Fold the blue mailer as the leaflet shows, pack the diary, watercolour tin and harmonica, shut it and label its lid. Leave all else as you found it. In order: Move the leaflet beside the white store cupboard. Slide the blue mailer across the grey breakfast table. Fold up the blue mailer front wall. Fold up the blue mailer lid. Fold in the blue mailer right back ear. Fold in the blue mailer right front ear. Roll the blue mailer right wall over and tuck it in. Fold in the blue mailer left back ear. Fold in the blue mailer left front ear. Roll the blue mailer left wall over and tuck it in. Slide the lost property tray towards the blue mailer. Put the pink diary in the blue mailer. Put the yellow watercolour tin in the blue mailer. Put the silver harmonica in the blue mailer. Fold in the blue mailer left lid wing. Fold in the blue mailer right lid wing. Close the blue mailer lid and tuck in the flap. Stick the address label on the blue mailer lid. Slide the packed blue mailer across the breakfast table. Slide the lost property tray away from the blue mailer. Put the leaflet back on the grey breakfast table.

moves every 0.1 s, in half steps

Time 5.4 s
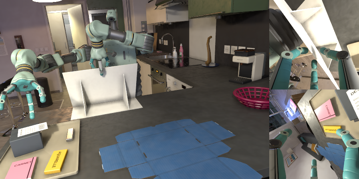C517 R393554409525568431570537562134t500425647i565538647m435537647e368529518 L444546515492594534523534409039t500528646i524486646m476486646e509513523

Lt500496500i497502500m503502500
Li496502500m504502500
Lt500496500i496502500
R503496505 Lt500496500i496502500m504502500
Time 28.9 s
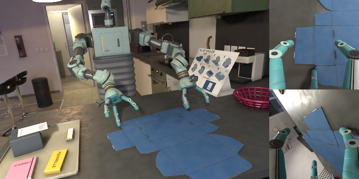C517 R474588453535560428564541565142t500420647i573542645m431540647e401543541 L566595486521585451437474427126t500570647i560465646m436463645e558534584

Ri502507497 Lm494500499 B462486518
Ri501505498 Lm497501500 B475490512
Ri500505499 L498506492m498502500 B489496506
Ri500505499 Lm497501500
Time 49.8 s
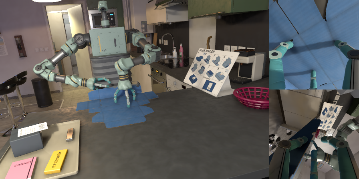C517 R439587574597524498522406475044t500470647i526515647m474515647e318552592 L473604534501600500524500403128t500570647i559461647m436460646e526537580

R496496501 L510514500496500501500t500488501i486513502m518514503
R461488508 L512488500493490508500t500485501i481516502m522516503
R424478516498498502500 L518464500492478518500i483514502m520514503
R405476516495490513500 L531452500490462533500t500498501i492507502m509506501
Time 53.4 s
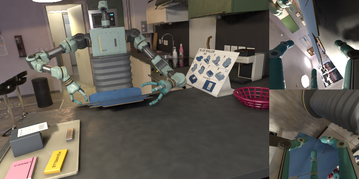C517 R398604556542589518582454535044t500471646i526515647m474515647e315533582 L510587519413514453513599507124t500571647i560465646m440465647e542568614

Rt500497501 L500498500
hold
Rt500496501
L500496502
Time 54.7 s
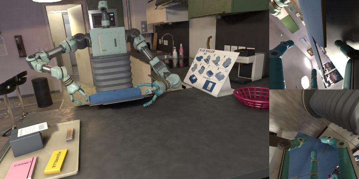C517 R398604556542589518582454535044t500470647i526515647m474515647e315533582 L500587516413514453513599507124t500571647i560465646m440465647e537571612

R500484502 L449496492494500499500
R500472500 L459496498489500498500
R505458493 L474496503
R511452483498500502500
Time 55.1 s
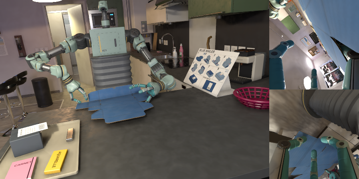C517 R398600556542589518582454535046t500467647i526515647m474515647e315532582 L492588514413513453513599502124t500571647i560465646m440465647e533573612

R532448467499498504500t500502500 Lt500499500
R554448456495494507500t500503499 L500496502498500500500
R584464464489486517500
R607484484483478526500
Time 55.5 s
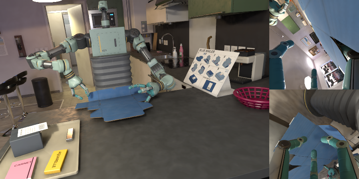C517 R405592549537591517582459539045t500469647i526515647m474515647e322531573 L491587514413512452513599501123t500570647i560465646m440465647e533574612

R623500503478472531500
R628506508476470534500e658498394
R626506508476470534500
R624510509478472533500
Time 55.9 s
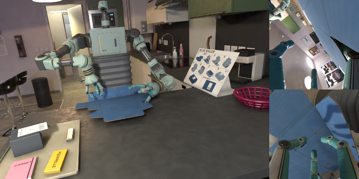C517 R427593549516598509579482558044t500470646i526515647m474515647e348532554 L491587514413512452513599501123t500570647i560465646m440465647e533574612

R615524511481476528500 L501496504t500500499
R599538512484482522500
R565546509490490512500
R534544507
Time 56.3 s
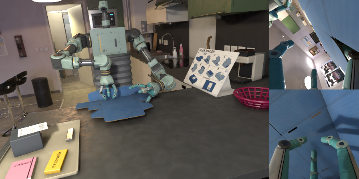C517 R445599550500600500573500568044t500470646i526515647m474515647e375532546 L492587514413512452513599501123t500570646i560465646m440465647e533574612

R509540504
R501532504 L495496505498500498500t500499501
R496522503 L493488514484504493500
L491480524469510486500
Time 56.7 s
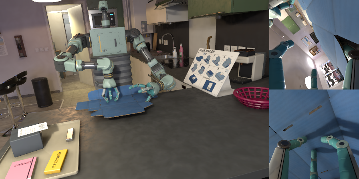C517 R447604550500600499573500568044t500469646i526515646m474514646e377535547 L491587515413512453514599499124t500572646i560465646m440465647e533574613

Rm499502501 L489476533457514480500
L487476535453514479500t500497501
Rt500502500i497498500m503500500 L487478535452514477500
Rt500506499i492496498m507497498 L487480535452514477500
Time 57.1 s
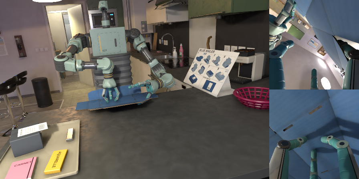C517 R447604550500600499573500568044t500469646i526515646m474514646e377535547 L489583521410510457525592470125t500572646i560465646m440465647e535575617

Rt500509497i488493495m512494496 L487482537452514477500t500496501
Ri489494496 L489486537454514477500t500496501
Rt500506499i496498499m504498499 L489486537454512475500t500495501e506506517
Rt500503501i503501502m497502502 L489490537454512475500e506506519
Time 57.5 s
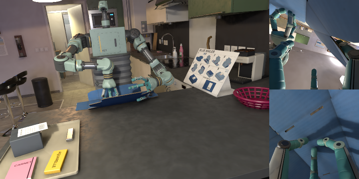C517 R446604549499600498573502568025t500474644i515509642m485509642e377535547 L488582528409512461534575443124t500571646i560465646m440465647e538576621

Rt500501502i506503503m494503503 L487492537452512475500
Rt500499502i506503503m493503503 L489496537454512475500
Ri506503502m494503502 L489498537453510473500t500496501
Rt500499501i506503502m495503502 L489500535453510473500
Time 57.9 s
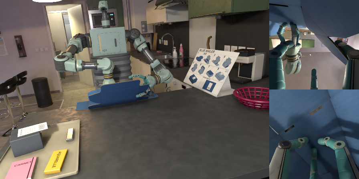C517 R446604549499600498573502568031t500473645i519510644m481510644e378535547 L486581534408515463539550423123t500569647i560465646m440465647e539577626

Rt500499501i505503502m495503502 L489502535453508473500t500497501
Ri505503502 L491504535453508473500
Rt500499501m495504502 L491506535453506473500
L490506533453506473500t500498500
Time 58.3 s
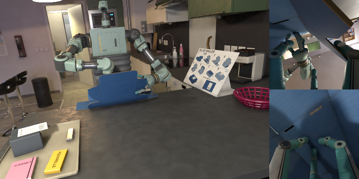C517 R447604549499600499573501568032t500473645i520511644m480511644e377535547 L485583540409519462541519411122t500569647i560465646m440465647e541579633

Rt500498501 L490508533452506473500t500499500
Ri505504502m495504502 L491508535452504473500
L489510537450502478500e491518545
L487510537449500482500t500500501e484524550
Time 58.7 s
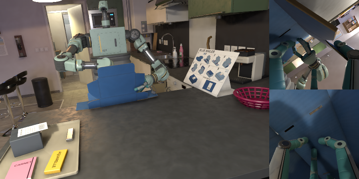C517 R447604550499600499573501568032t500472645i520511644m481511644e377535547 L484585546412521458540486409122t500569647i560465646m440465647e542581640

R499514504502498500500 L484514532456496487500t500500501e474528550
L483516524466490493500t500499500
Ri505504502 L481518514477482499500t500499500
L477518507484478501500
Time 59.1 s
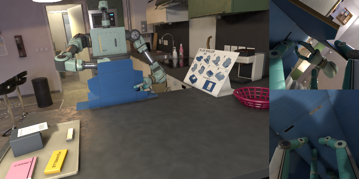C517 R447604550499600499573502568034t500472645i521511644m480512644e378535547 L482587550415514449544464417123t500570647i560465646m440465647e537586650

L476520503486476503500t500499500
R496510503 L476524503489478504500
L480522502493484504500i505498499
Li510495498
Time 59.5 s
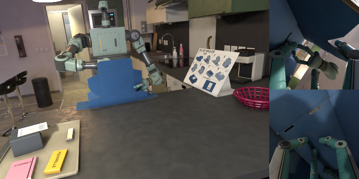C517 R447604550499600499573502569035t500472645i521512645m479512645e378535547 L480589551423508437555459427116t500570646i551471648m440465647e528591657

Li513492497
Li516491497
Li518491496
R496504503504500497500 L492514502i519490495
R490474500506500489500 L496522503i520489494
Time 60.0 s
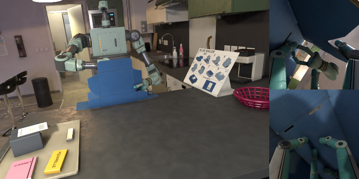C517 R447604550500600499573501568037t500472646i523513645m478513645e378535547 L480589550423508436556459428117t500570646i552470649m440465647e528591658

R477444499509500476500 L499528504i522488493
R451432492516502458500t500499501i502502501m497501501 L499528506498500500500t500498500i524488492
R424442489520502447500 L495526507496500499500i528487490
R405458485522504440500 L495524507494498499500i531486489
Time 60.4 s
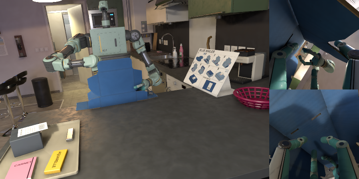C517 R439594549524597509571476567043t500470647i525515646m474515647e359536551 L480590551423507437555457428114t500569646i548470650m440465647e528591658

R403462484522504438500i501500500 L495524507494498499500i534485488
R406464481524504438500 Li536484486
R411466476524504438500 Lt500501501i538483485
R418468460524504438500 Li539482483
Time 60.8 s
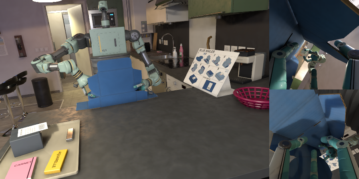C517 R423587546559578520556442559044t500470647i526515646m474515647e330538568 L480590551423506436555455430115t500570647i549470650m440465647e527591659

R426470448524504440500 Lt500501501i541481482
R434470436524502438500 Lt500501500i542480480
R441472431522502438500 L498526502500500500500i543480479
R454480426521502443500
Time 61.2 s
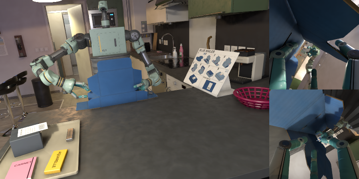C517 R411582534583548528531418548044t500470647i526515646m474515647e324541576 L480589551423505436555455430118t500572647i551469649m440465647e527591659

R468496425516502452500 Li543480479
R497528425512500469500
R524554430507500482500 Li543480479
R557554458505500483500
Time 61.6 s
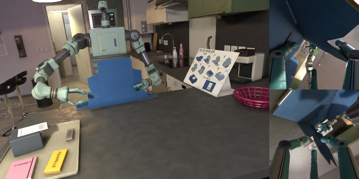C517 R411587521591528531514410542044t500470647i526515646m474515647e336548569 L480589551423505436555455430118t500572647i552469649m440465647e527591659

R572536491503502477500
R552516526500502480500 Li544480478
R522504546494504491500
R498498558487506499500
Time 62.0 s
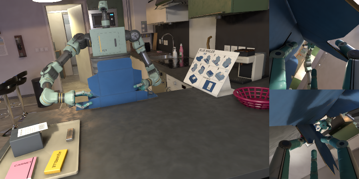C517 R419590525594519529505410543044t500470647i526515646m474515647e342555569 L480589551423505436555455430119t500572647i552469649m440465647e527591659

R494496560484508501500 Li545479478
R502496561482508504500
R512496559484508503500t500500499 Li545479477
R522498557485508505500t500500499
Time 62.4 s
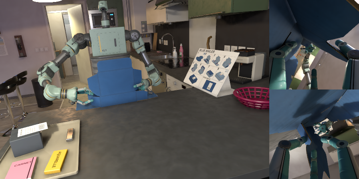C517 R419589536595523522509415552044t500469647i526515646m474515647e330556580 L480589551423505436555455430120t500572647i554469649m440465647e527591659

R529498553487510505500 Li543480477
R538498547489510506500
R545496540493510506500
R552498532495510507500t500501500
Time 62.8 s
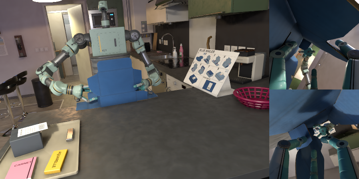C517 R426589544595528514516419556045t500469646i526515646m474515647e325556586 L480589551423505436555455430120t500572647i554469649m440465647e527591659

R556498523497510507500
R560498514498512509500 Lt500499501
R560498504500512508500t500501500
R560498494502514508500
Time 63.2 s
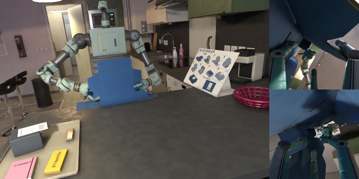C517 R436589546594533507524420556044t500470646i526515646m474515647e327557585 L480589551423505436555455430120t500572647i554469649m440465647e527591659

R558498484504514507500 Li542480477
R554498476506514507500 Lt500498500
R545498472508514509500
R528500480
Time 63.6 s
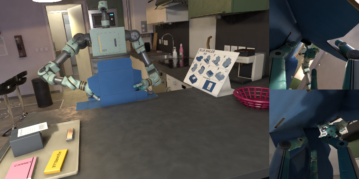C517 R445589541593537501532420550044t500470646i526515646m474515647e332557579 L480589551423505436555455430119t500571647i553469649m440465647e527591659

R510498490
R485500507498496498500
R461498520495490495500
R442500526494484491500
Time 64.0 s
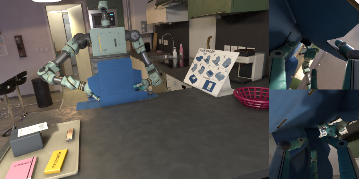C517 R442590543593536503530420552044t500471646i526515646m474515647e331556579 L480589551423505436555455430119t500571647i553469649m440465647e527591659

R432498524494482489500t500499501 Li544480477
R425500512496484489500
R424498497498486490500t500499500
R423498483500488492500
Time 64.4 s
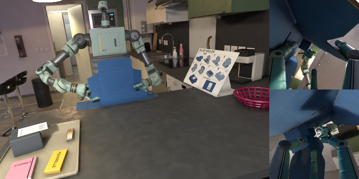C517 R428589545595531511520420556044t500470647i526515646m474515647e325556586 L480589551423505436555455430119t500571647i554469649m440465647e527591659

R430498478501490494500 Lt500500499
R452498484
R478498492
Lt500500501i544479477
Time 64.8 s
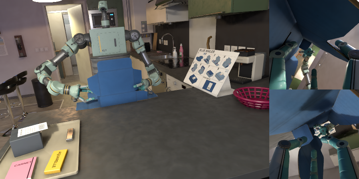C517 R420589542595528514516419557044t500469647i526515646m474515647e322554587 L479589551423505436555455430119t500572646i554469649m440465647e527591659

hold
hold
hold
hold
R486496509522506506500 L501528504
